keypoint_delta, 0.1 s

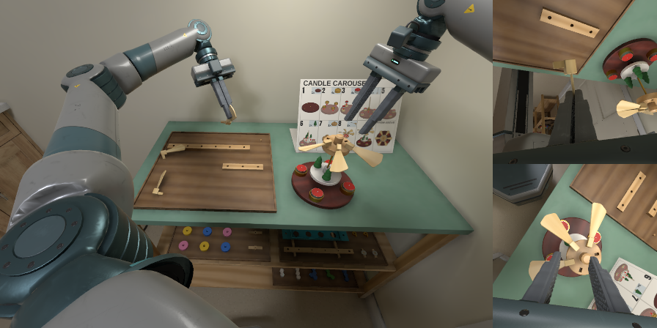R 289 276 451, -21 98 6, -39 -14 91, 45. L -51 324 580, 38 73 -57, 86 -6 50, 2. Base. Head 40 43. Camera 565, 0 68 73, 100 0 0

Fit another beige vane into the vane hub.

R502499489500502517463487490 L540515462507458462514463471 B500500500
